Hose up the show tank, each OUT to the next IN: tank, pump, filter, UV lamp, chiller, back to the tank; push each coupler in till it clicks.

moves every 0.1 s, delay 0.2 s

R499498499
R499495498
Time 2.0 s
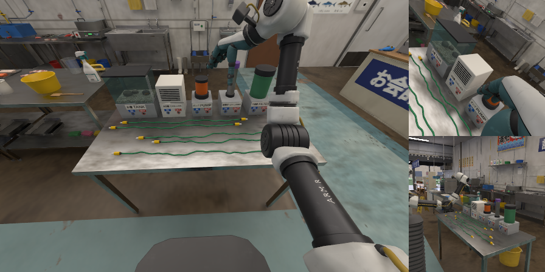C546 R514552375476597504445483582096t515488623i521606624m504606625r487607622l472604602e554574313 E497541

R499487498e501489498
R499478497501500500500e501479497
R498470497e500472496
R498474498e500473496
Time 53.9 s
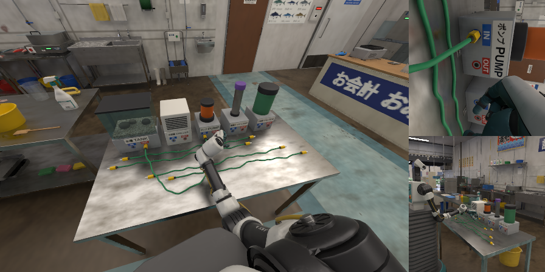C544 R535651388573563524468500595015t515526625i515567625m507544574r490540566l478540559e530635281 E476542

R504501498500509500500
hold
hold
hold
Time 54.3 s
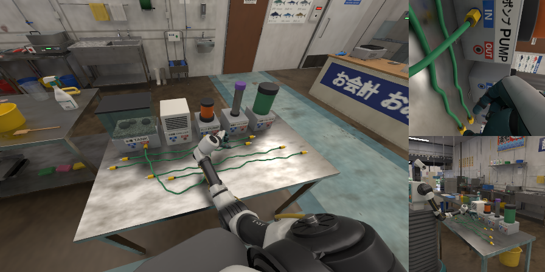C544 R538653388576563512485500599015t515526625i515567625m507544574r490540566l478540559e528634284 E476542

R499498499 B500498501
B498494502
B496487504
B495480507
B494473509
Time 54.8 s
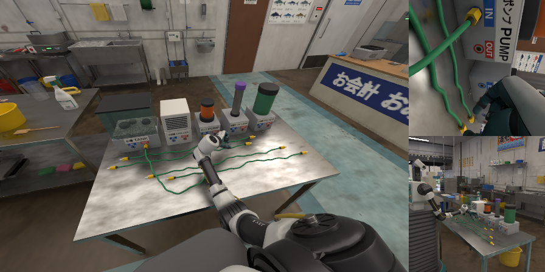C544 R539653388577563512485500599015t515526625i515567625m507544574r490540566l478540559e530634284 E476542

B492467511
B491462513
B490459514
B489455515
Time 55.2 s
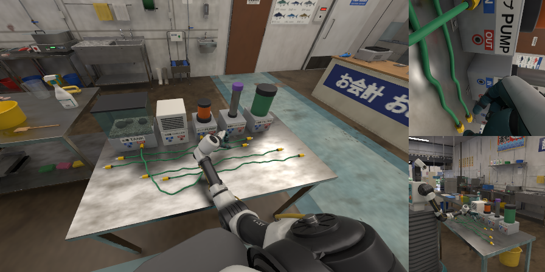C544 R539653388577563512485500599015t515526625i515567625m507544574r490540566l478540559e529634284 E476542

B489454516
B489453516
B489454515
B489455515
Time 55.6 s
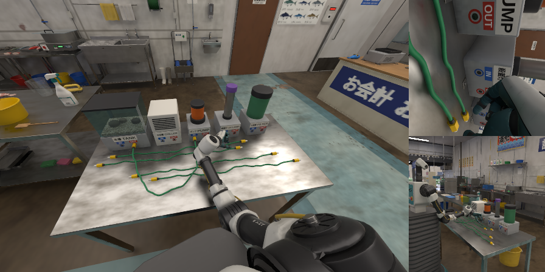C544 R538653388577563512485500599015t515526625i515567625m507544574r490540566l478540559e528634284 E476542

B489457515
B490460514
B491464512
B493470510
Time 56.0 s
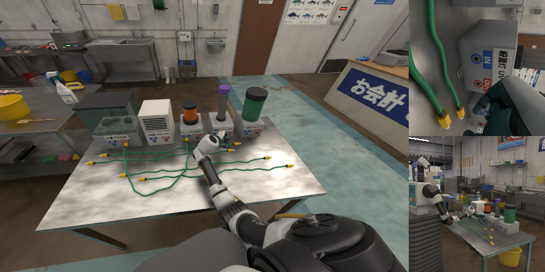C544 R538653388577563512485500599015t515526625i515567625m507544574r490540566l478540559e529634285 E476542

B494476508
B496483506
B498490504
hold
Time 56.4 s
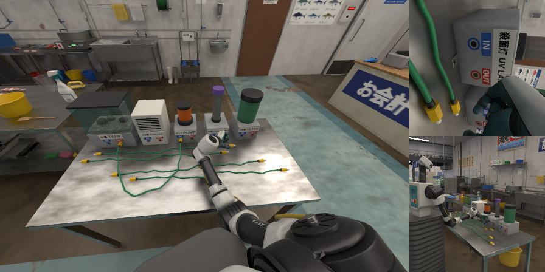C544 R537653388576563512485500599015t515526625i515567625m507544574r490540566l478540559e527634284 E476542

hold
hold
hold
hold
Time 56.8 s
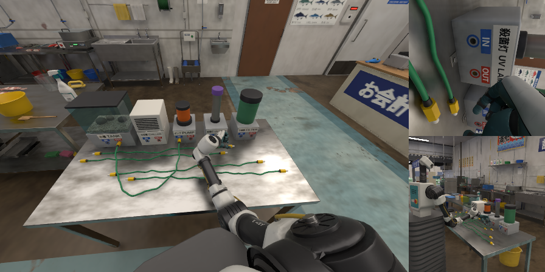C544 R537653387577563512485500599015t515526625i515567625m507544574r490540566l478540559e527634284 E476542

R505500506500501500500t500505500i500496500
R507502513500502500500
R508507517500504500500t500505500i500496500
R507513516500504500500t500505500i500496500
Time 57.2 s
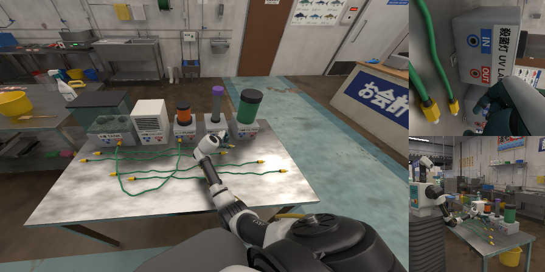C544 R539653389577563511486500599011t515528625i515566625m507544574r490540566l478540559e529633287 E476542

R505518512501503500500t500504500i500496500
R504521507t500501500i500498500
R502518502t500507498i501494498r500500499
R501511499500500500500t499501500i500498500r499500500
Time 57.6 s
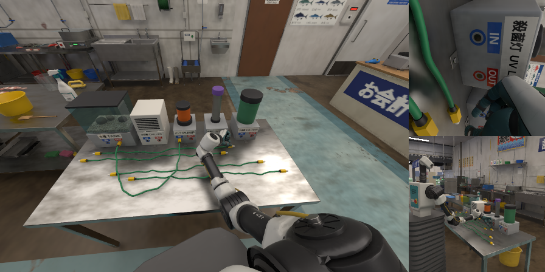C544 R542660395577563507491500600003t515534625i515561625m507544574r490540566l478540559e529630292 E476542

R500504494t500508497i501493498m500500499r500500499l501500500
R500501490t502516494i503484494m500500497r500500497l501500498
R501501486t503522491i504478491
R501500486499500500500t502514495i503485494
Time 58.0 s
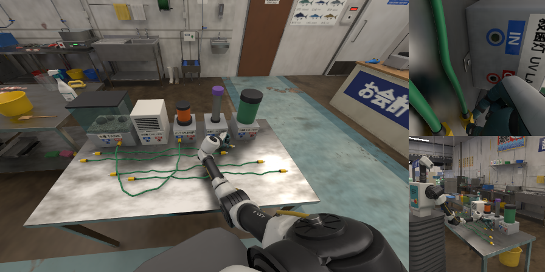C544 R542664395577563507491500600000t515537624i516559625m507544573r490540566l478540559e529630292 E476542

R500501490494500500500t502501500i500497499m500500501r500500501l500500501
R500502496489500500500t501494501i498505501m500500502r500500502
R499501499484500499500t502492501i499507501
R499500500483500498500t502491502i499508501l500500501
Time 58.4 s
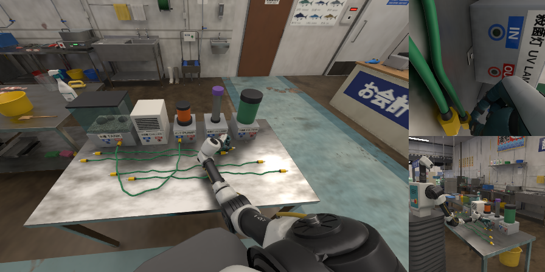C544 R543664392577563505491504599000t513542622i517555624m507544572r490540564l479540558e530631291 E476542

R499502500488500499500t502488502i499508501m500500501r500500501
R500504499t503488502
R500505498t504490501
R500504499t504494500l500500501
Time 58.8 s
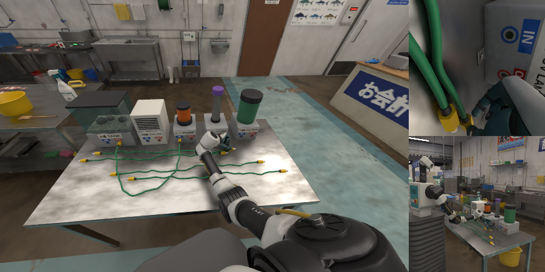C544 R543665391578562493491523597010t512529624i515565625m507544573r490540566l479540559e527627295 E476542

Ri500501500m499500501
R500501499t499502500i500502500
Rt498504500i500503500
Rt498506500i500497501
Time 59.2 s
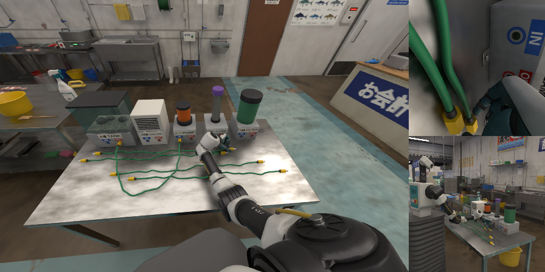C544 R543666392578562493491522597017t517522624i515565625m507544574r490540566l478539560e527627296 E476542

Rt499505500
Rt500505500i500497500
Rt500505500i501493500
Rt500505500
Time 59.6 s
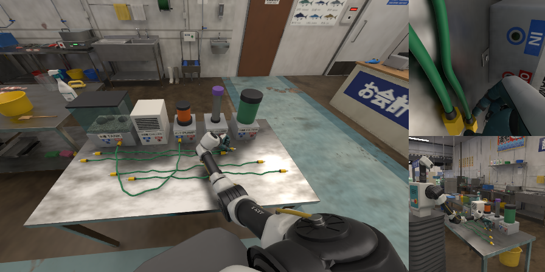C544 R543666392578562494491522597011t515528624i515563626m506544574r490540566l478540560e527627296 E476542

Rt500499500i500496500
Rt501510497i502490496m500500499r500500499l501500499
Rt503521493i504480492m500500497r500500497l501500497
Rt504529489i505474488
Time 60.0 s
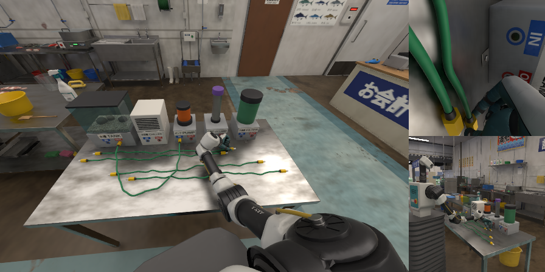C544 R543666392578562494491522597008t514529625i515561627m506544574r490540566l478540560e527627296 E476542

Rm500500497r500500497l500500497
Ri504474488m500500497r500500497l500500498
Rm500500497r500500497l500500498
Rm500500497r500500497l501501498
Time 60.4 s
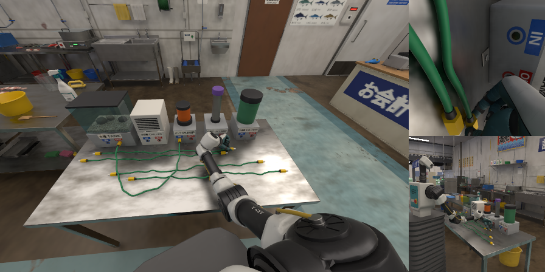C544 R543666392578562493491522597005t514531624i516559626m506544572r490540563l479540557e527627296 E476542

hold
R500496498500499499500m500500497r500501497l500501498
R500487498501496496500
R500481498502492494500m500500497l500500498
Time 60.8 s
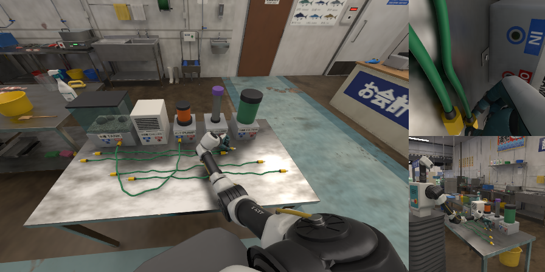C544 R543666392578562493491522597005t515532624i517559626m506544568r490540559l479541554e527627296 E476542

R500481497504487495500t502520493i502480492m500500497r499501498l500501498
R500484496504483496500t502512497i501488496
R500486496505481497500m500501498r500501499
R500486496505481497500r500502500
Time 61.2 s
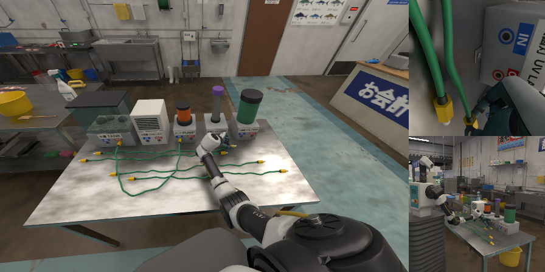C544 R543660391582556509476519595005t516531624i516559626m506544564r490541556l478542551e530632289 E476542

R501487495505481498500t500513496
R501487496505481498500
R501487496505482499500
R501488495505482499500
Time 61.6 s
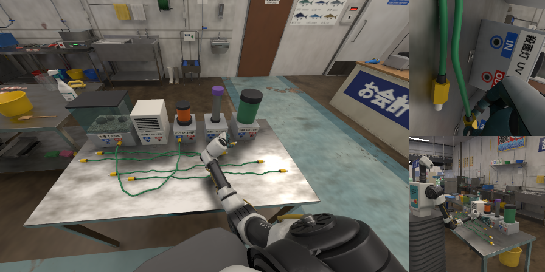C544 R543655391579552532455515588006t517531624i517559626m506545563r490543556l478542551e536636282 E476542

R500488495505481499500
R501488495504481499500
R501488495504481500500
R501490494504482501500
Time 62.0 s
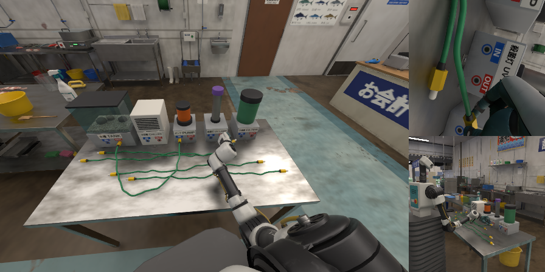C544 R543650391567548557431510572006t517532624i517560626m506545563r490543556l478542551e548638273 E476542

R502491494504482501500
R502491494504481501500
R502491494503481501500
R501493493502481501500t499512497i501486495
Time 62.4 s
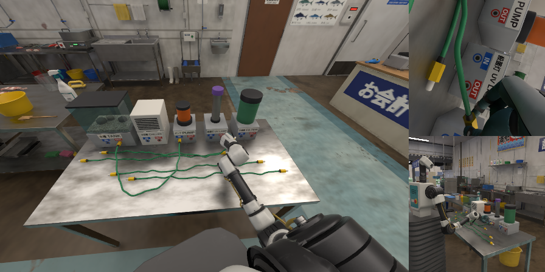C544 R543647390551545573417506555006t517532624i517560626m506545563r490543556l478542551e559637269 E476542

R501494493502481501500t499515496i502483494
R502496493501480502500t500517494i503481492
R502498494500480502500t499515495i503484494r500500499
R502499496498481502500t499517494i503481492
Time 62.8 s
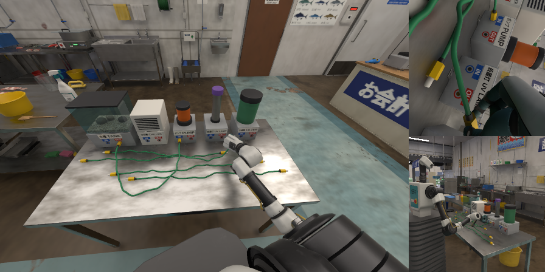C544 R543645388529543585405503531006t517532624i516560626m506545563r490543556l478542551e577631267 E476542

R501500497497482502500t498515495i502483493
R501501500496484502500t499518494i504480492
R501502503495486501500t499521493i504477491
R500501504494489501500t499524491i504475489
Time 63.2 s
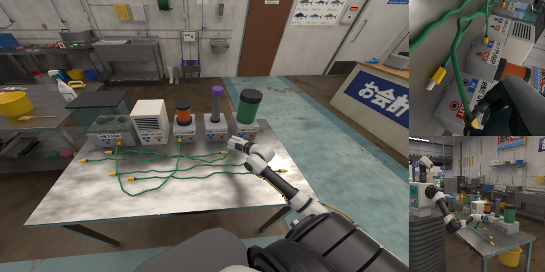C544 R543645387503546589400501503005t517532624i516560626m506545563r490543556l478542551e597615272 E476542

R498499502t500526490i501472487
R498498500
Rt503520493i501478490
Rt503512497i502486495
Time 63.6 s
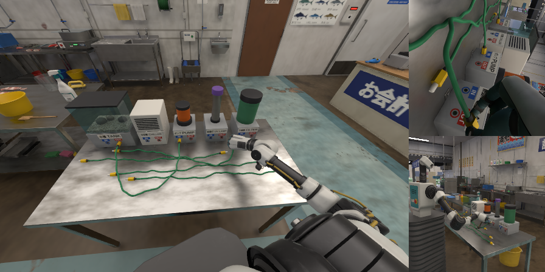C544 R542646388494550586400500493005t514532624i517559626m506545563r490543556l478542551e600609276 E476542

hold
Rt500512496i502487495
Rt499513496 B497495500
B492487500
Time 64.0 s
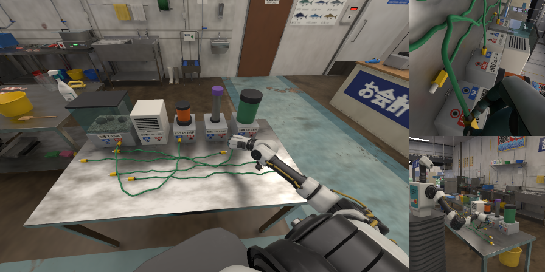C544 R543646388494550586400499493006t517531625i517559626m506545563r490543556l478542551e601609276 E476542

R501498499500499500500 B487480501
B484474501
B482470501
Rt499515495i503484494 B482471501
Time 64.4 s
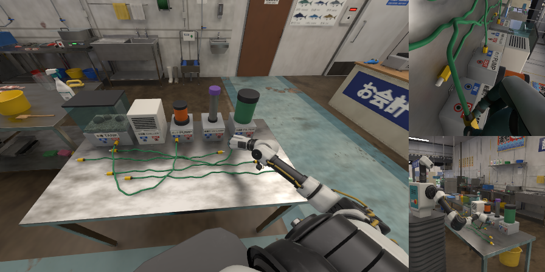C544 R544646388494551586400500493006t517531624i516560625m506545563r490543556l478542551e601609276 E476542

Rt499518494i503481493 B484474501
Rt499520493i504479492 B487479501
R496498499t499522492i504476490 B492486500
Rt500526490i505473488
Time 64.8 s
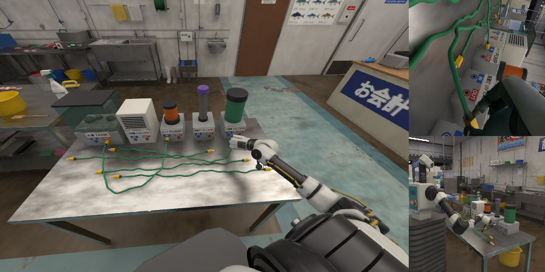C544 R542646388493550586400499492005t517532624i516560626m506545563r490543556l478542551e599609277 E476542

Ri502473487
Ri502473487
hold
Rt501519493i503480492
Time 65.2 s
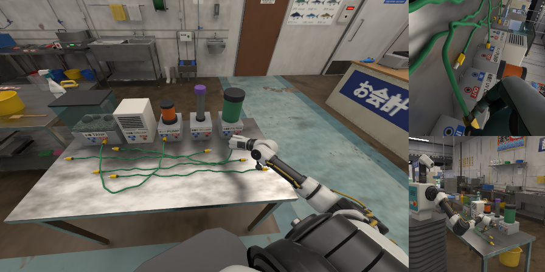C544 R542646388493550586400500492005t516532624i517559626m506545563r490543556l478542551e600609276 E476542

Rt500512497i502487496
hold
Rt500513496i501485494
Rt500512496i502486495
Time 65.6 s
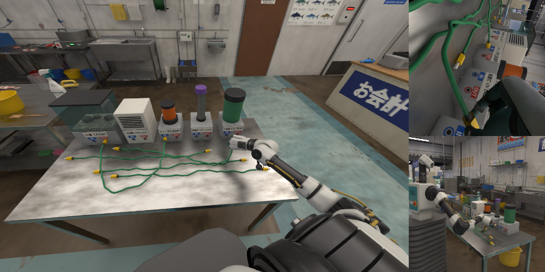C544 R543646388493551586400499493006t516532624i516560626m506545563r490543556l478542551e601609277 E476542

hold
hold
hold
hold
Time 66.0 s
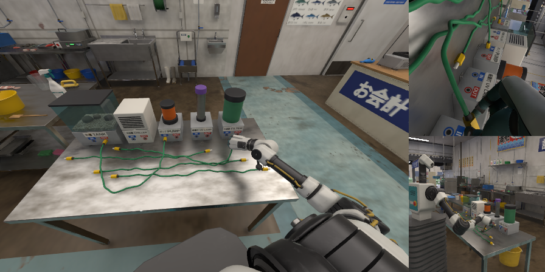C544 R542646388493551586400500492006t516531624i516559626m506545562r490543556l478542551e601609277 E476542

R498499504496499499500
R497501508492498499500
R496502513488497498500
R496503517486496498500
R497501520485496498500t499514496i502485495
R497501520485496498500t499513496i502487495
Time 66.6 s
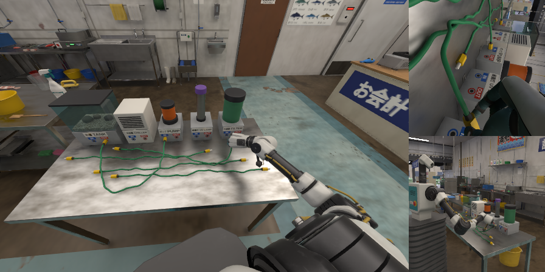C544 R542648391492559581400500490006t516531624i516559626m506545562r490543556l478542551e597611281 E476542

R497500518488497498500t499515495i503484494
R497499515492498499500t499513496i502486495
R498499508
hold
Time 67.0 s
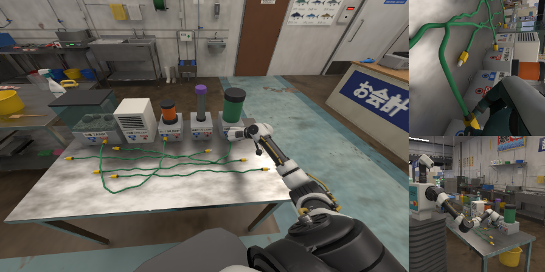C544 R541649398490573567401500485006t516531624i516559625m506545562r490543556l478542551e584614294 E476542

hold
hold
hold
hold
